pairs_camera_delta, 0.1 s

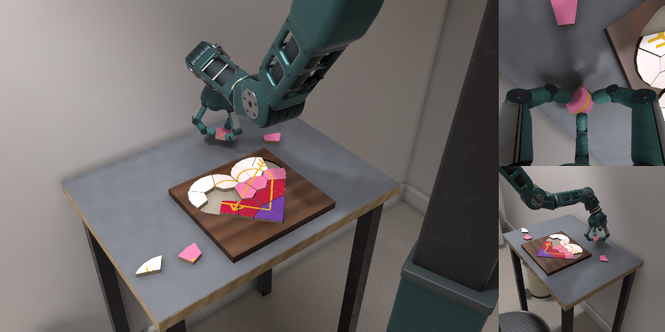R -66 -77 1243, 0 79 61, -43 55 -72, 34, tips 0 -26 136, 22 13 136, -22 12 136. Base. Camera 731, 0 -80 -61

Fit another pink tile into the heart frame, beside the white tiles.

position x=+0 y=+0 z=+0 rotation rx=+0.0 ry=+0.0 rz=+0.0 grip=-15 thumb thumb_x=+0 thumb_y=+5 thumb_z=-3 index index_x=-7 index_y=-4 index_z=-4 middle middle_x=+6 middle_y=-4 middle_z=-3 | base forward=+0 left=+0 turn_left=+0.0
